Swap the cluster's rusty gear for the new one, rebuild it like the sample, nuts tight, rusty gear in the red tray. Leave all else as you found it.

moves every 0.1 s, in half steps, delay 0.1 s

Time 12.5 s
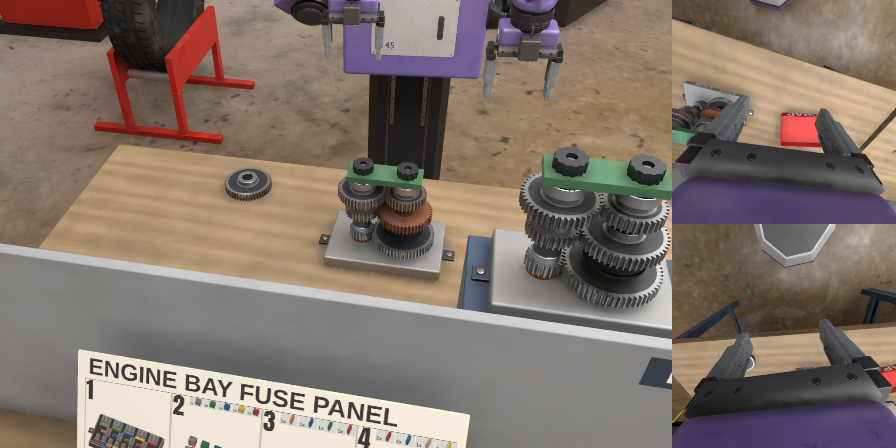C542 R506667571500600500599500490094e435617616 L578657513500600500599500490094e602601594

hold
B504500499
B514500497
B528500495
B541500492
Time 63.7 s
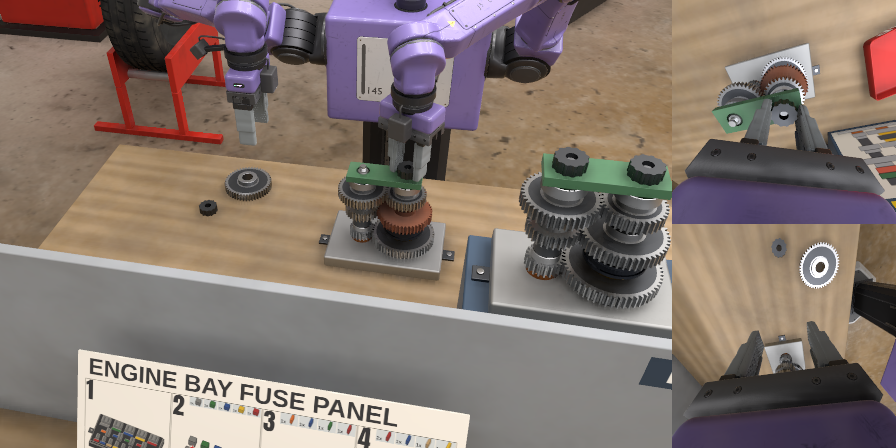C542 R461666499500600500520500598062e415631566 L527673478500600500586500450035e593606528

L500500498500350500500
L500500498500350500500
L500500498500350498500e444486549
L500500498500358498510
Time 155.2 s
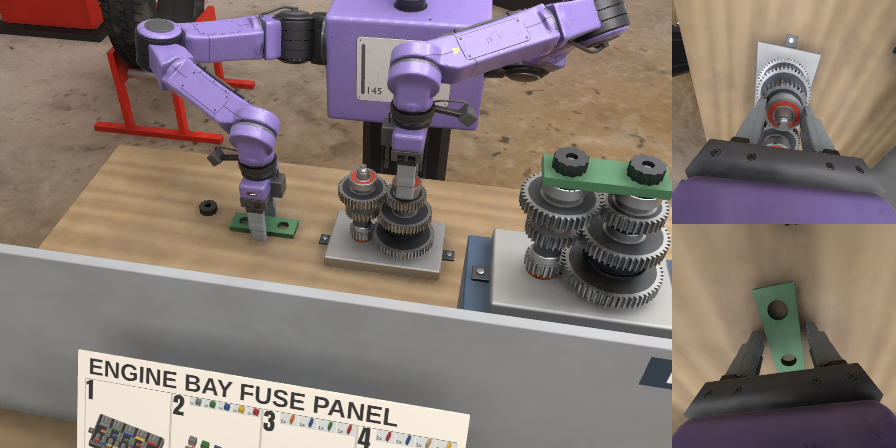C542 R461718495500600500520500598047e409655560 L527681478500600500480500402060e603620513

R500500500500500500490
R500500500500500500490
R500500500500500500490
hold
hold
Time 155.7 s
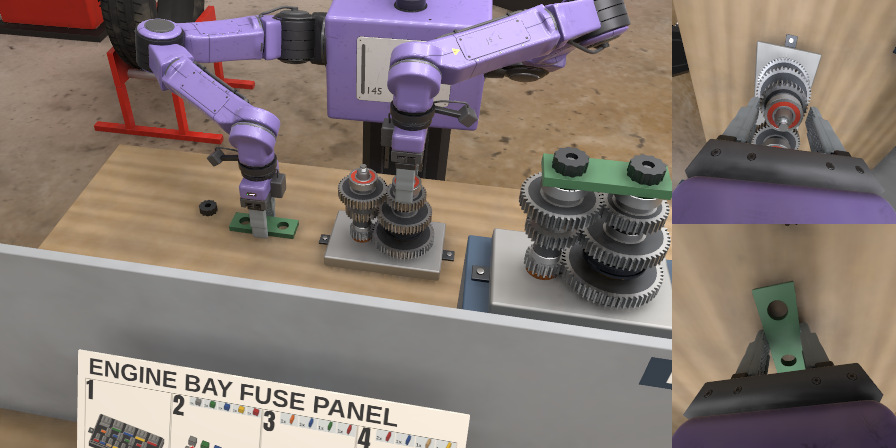C542 R461718495500600500520500598043e409655560 L527681478500600500480500402066e603620513

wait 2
R500478500 L500474500
R500454500e499490504 L502450500
R502420500 L507424502500498500500
R506396501 L518416506500494500500
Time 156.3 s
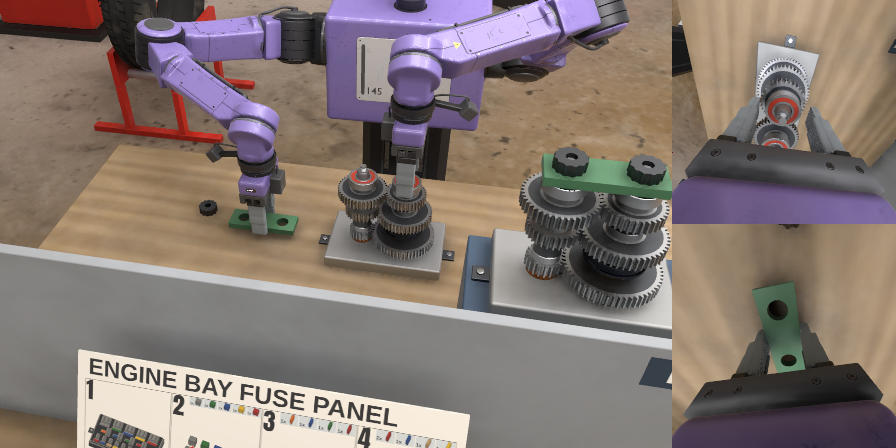C542 R461714494500600500520500598043e409654560 L527676477500600500480500402066e603619514

R520382497 L545430514500484500500e532474531
R533376492 L577458520500474500486e564480534
R549378488 L606492528502464500500e594490539
R558380484 L623520532502458500500e611500543
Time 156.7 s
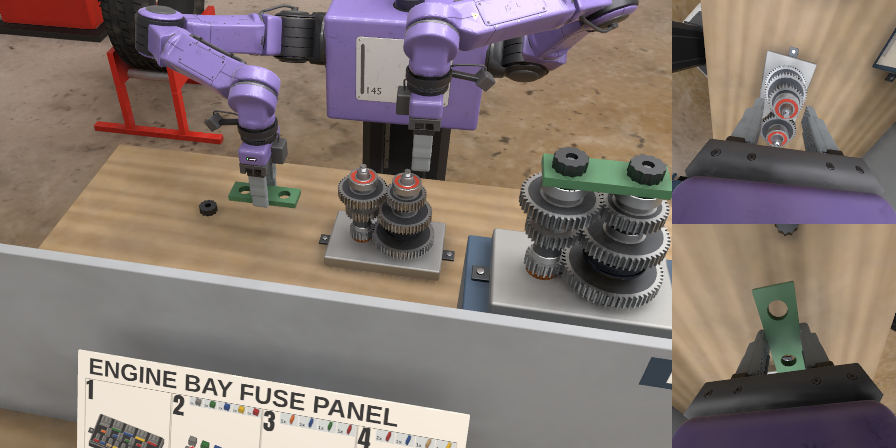C542 R464696494500600500520500598043e411647559 L535666480500600500489500401052e607615518

R566384484 L625546533502454500500e616512544
R572388483 L623566534500452498500e614524545
R582398480 L617580533501452498500
R593412475 L615586534501452498500
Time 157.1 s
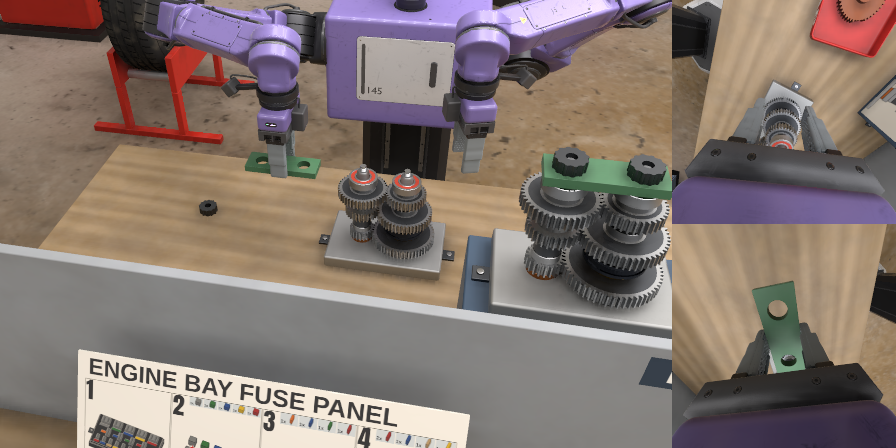C542 R476676491500600500520500598043e421634552 L557675485500600499518500402052e630617527

R606434472e582450449 L615590532502452500500
R616456470e589462443 L615590532500452500500
R624478468e593474441 L613590532500454500500e602586545
R626496467e595484442 L611590533501454498500e601610543
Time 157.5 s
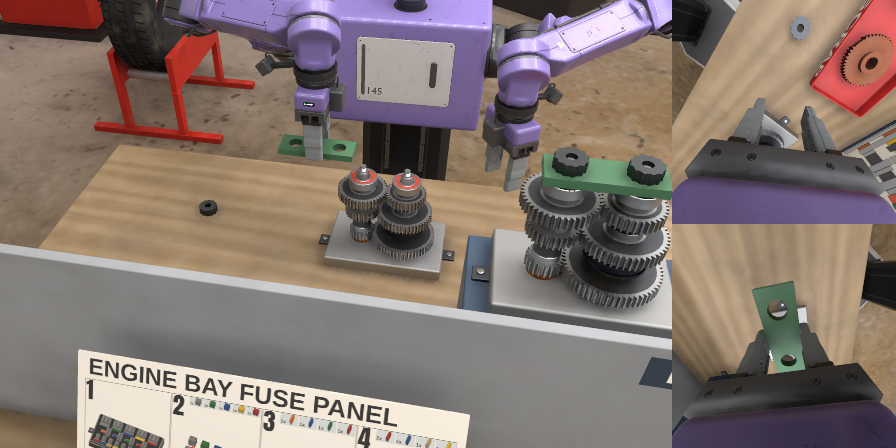C542 R492667486500600501520499598043e432627546 L573687489500600500540500408052e642623533

R624506468e594492446 L607590534501454498500e599638544
R616510470e591496451 L602586531501456498500e586654551
R595510477e577500463 L584570525500464498500e566638550
R570508483 L564554519500472498500
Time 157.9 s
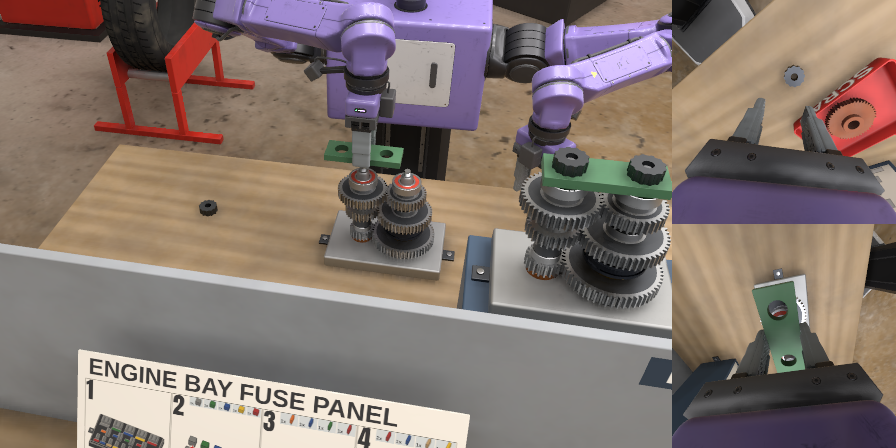C542 R511668481500600501520499598043e447625537 L590701494500600500561500421052e658643540

R541504490 L538532511
hold
hold
L502502501
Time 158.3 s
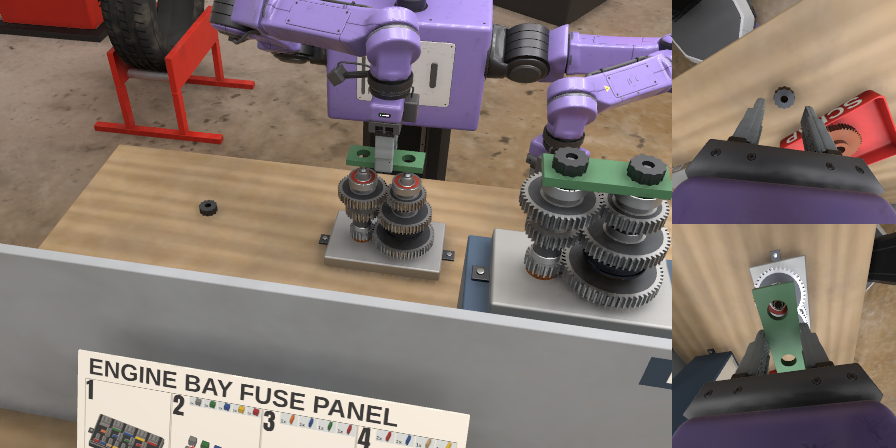C542 R518668480500600500520500598043e455625534 L596706496500600500568500427052e664657546

hold
hold
R500514500 L502516501
R498530500 L500534500500498500500
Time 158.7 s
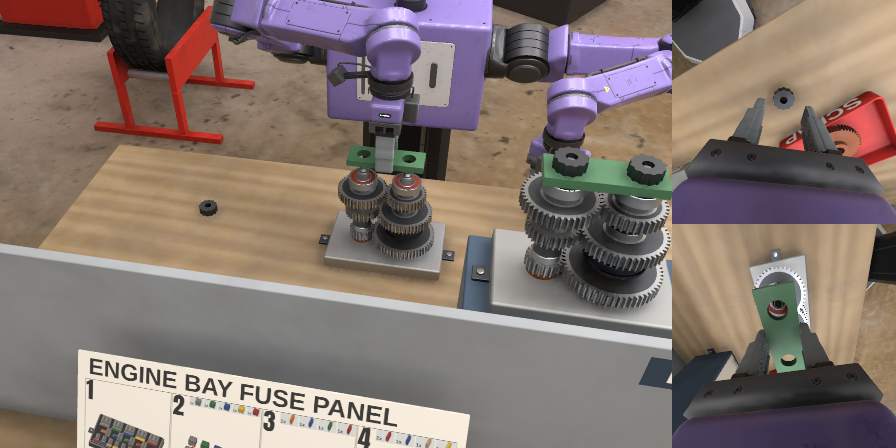C542 R518669480500600500520500598043e455625533 L597707496500600500568500427052e664658546

R498540500 L502552501
R498540500 L500558502
R500534500 L500550502
R500524500 L500538502
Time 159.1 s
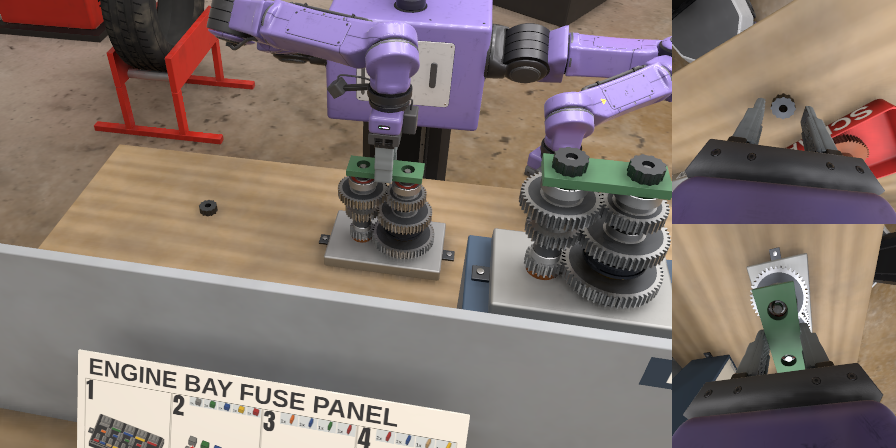C542 R518675480500600500520500598043e454627533 L597714496501600500569500428052e664660546

R500514500 L500522500
hold
R500502500
R500502502498500500519 L500500500500500500460
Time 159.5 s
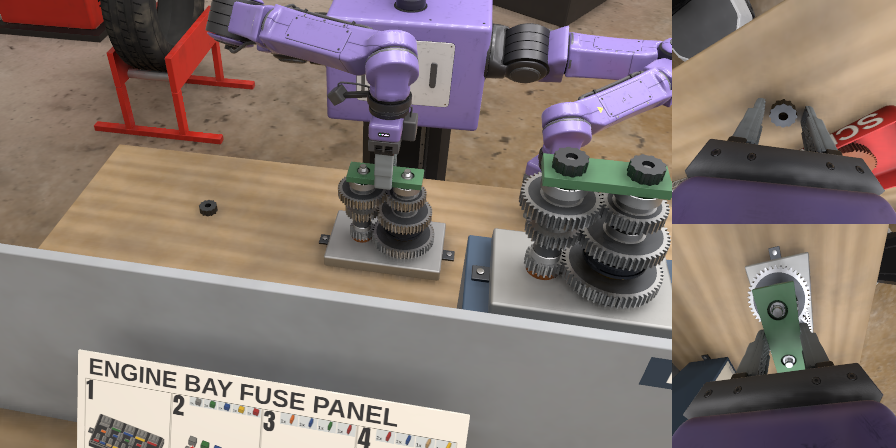C542 R518677479500600500520500598043e453628532 L597718496500600500569500428052e664660546

L500500500500500500460
L500500500500500500460
R498500500 L500500500500500500490
L500500500500500500490
L500500500500500500490
R500500500
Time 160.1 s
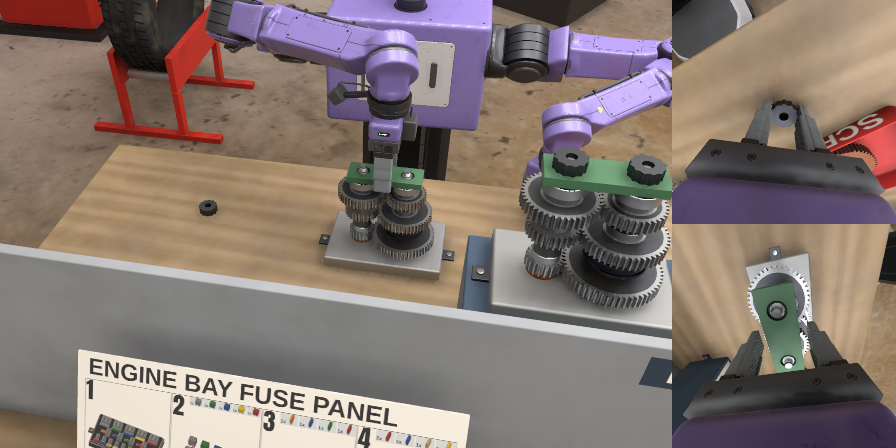C542 R518677480500600499520501598062e453628532 L597718496500600500569500428034e664660546

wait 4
R500474500e504496501 L500478500
R498450500e508486506 L500456500
R485432506500496500500 L496424499500498500500
R466432512500490500500 L489402498500494500500
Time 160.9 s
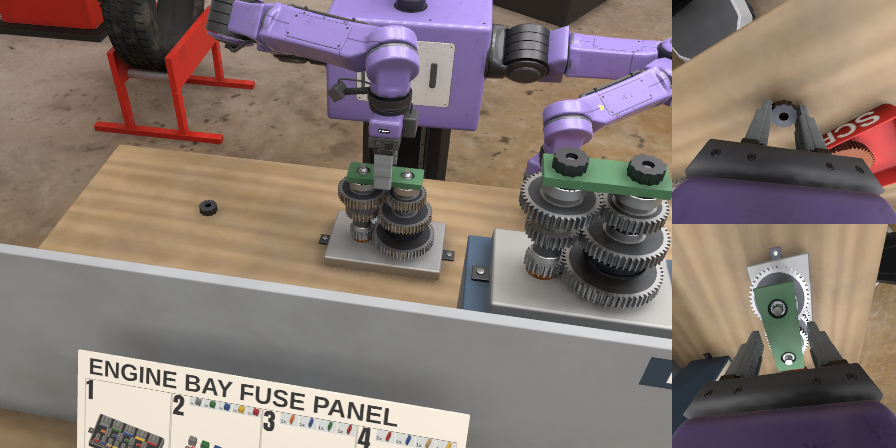C542 R518674479500600500520500598062e453628533 L597716496500600500569500428034e664660546

R431450523502480500500 L471392493500480500500e482434476
R401476532502472500490 L452392487500464500500e468414462
R376500540502466500500 L428402482502448500500e451390452
R367518545500462500500 L412410478500436500500
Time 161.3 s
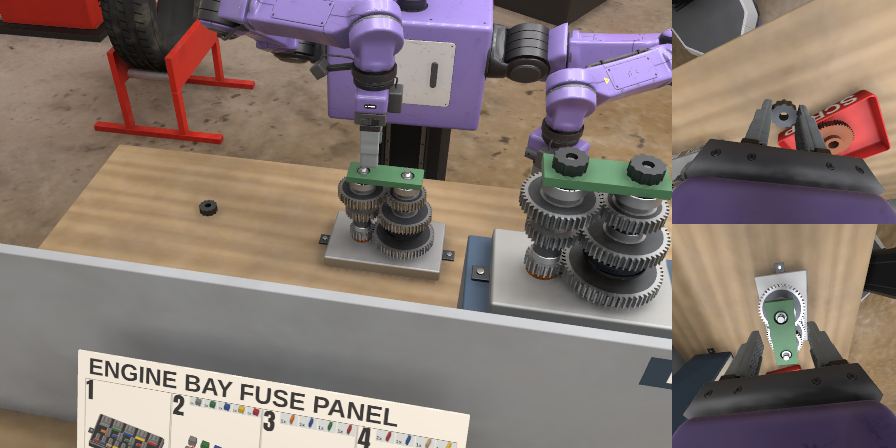C542 R510666482500600500511500599054e447625537 L594700495500600500575500434034e662651543

R365532545500460500500e384552555 L406414476500430500500
R367546545500458502500e390562557 L404416476499428502500
R373560543502458501500e397572560 L404418476499428502500
R376570542502458501500e406576564 L401420475499426502500
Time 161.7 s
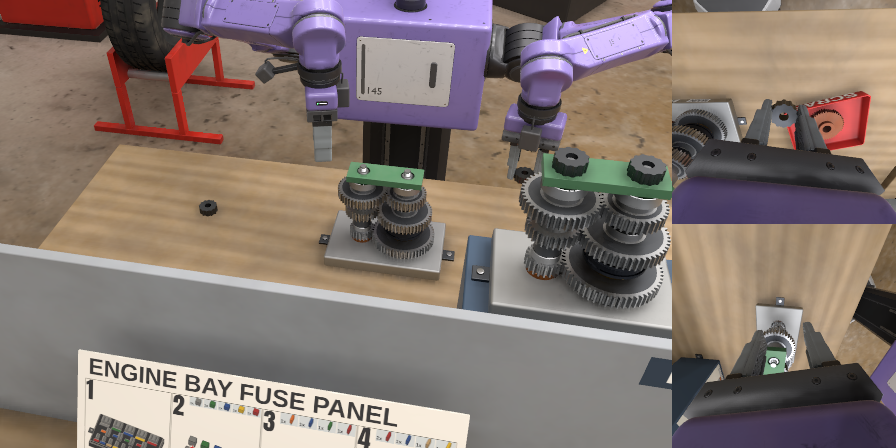C542 R488669489501600499490501599052e428632546 L580686491501600500594499465034e650632536

R378578542502460501500e414578570 L399424473500426500500
R380580541502460501500e423582574 L394430472500424500500
R382582541500460502500e433580580 L390440471498422500500
R382582539500460502500 L385454468498422500500
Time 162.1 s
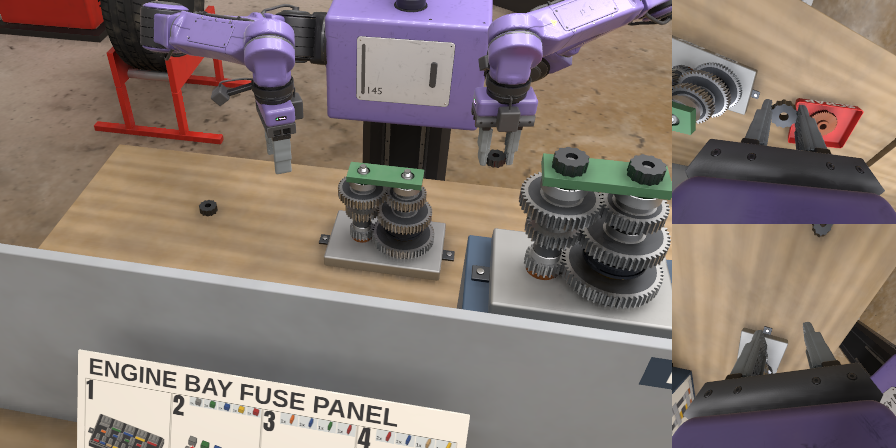C542 R469681496500600500468501595052e414645556 L564673487501600501600499506034e634616533

R384582538500460500500 L381470467499422502500
R384580538500460500500 L378484466499422502500e369464486
R386578538500462502500 L383498467498426500500e375478485
R392574538500464502500 L392506469498434500500e383490485
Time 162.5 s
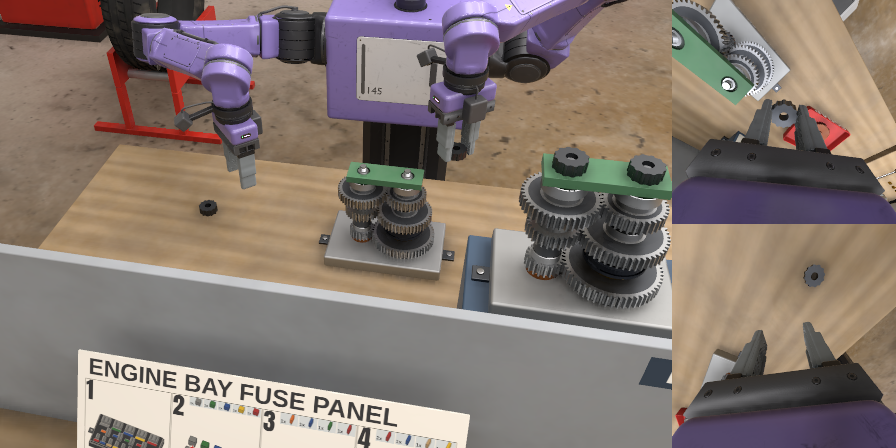C542 R450694502501600499448501585052e405656571 L545667482501600501588499547034e613606531

R411560532500470502500 L414510476498446500500e406498488
R434546524500476502500 L436508481498460500500
R460526514 L462506489499476502500
hold
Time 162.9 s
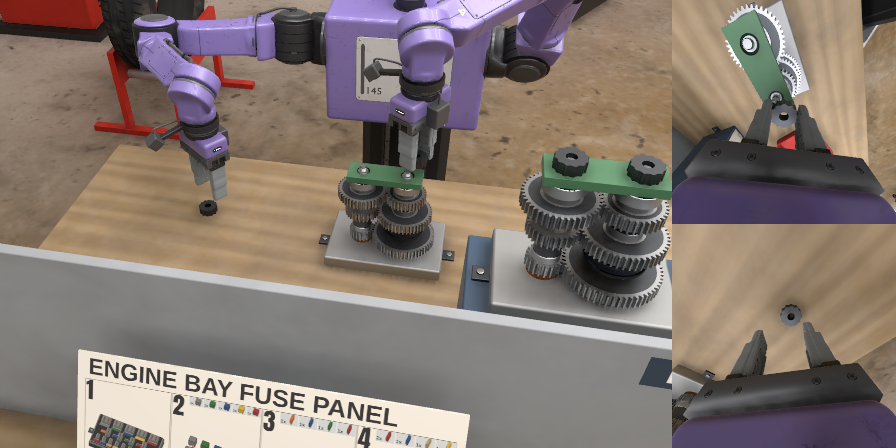C542 R434705507500600500433500575052e402662583 L529668478501600501569499573034e596605528

hold
hold
hold
R500518500 L500506500
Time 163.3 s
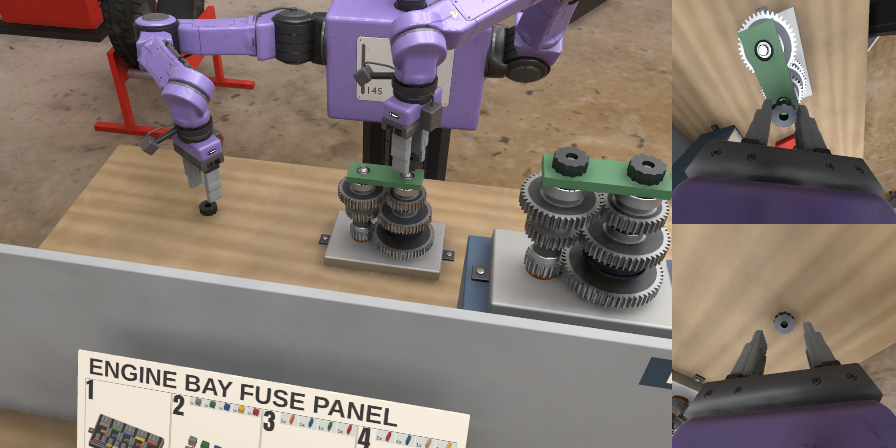C542 R432706508500600500431500573052e402663585 L527669478500600500565500576034e594605528

R500536500 L500512500
R500552502 L500516500
R500556500 L500516500
R500550500500500498500 L500514500
